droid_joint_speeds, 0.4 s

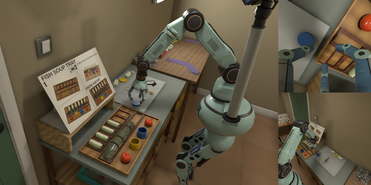R joints -21 37 104 -4 33 -65, 452 183 106, 1 1 -100, 2 100 1, 56, tips 0 -36 147, 32 18 146, -32 18 147. Torso joints 291. Base. Camera 94 1201 885, 27 -78 -56, -91 -40 11

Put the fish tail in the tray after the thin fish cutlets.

[0.53, -0.04, 0.07, 0.12, -0.04, -0.63, 0.61, 0.000, 0.000, 0.000, 0.000, 0.000, 0.000, 0.000, 0.000, 0.000, 0.000, 0.000, 0.000, 0.000]
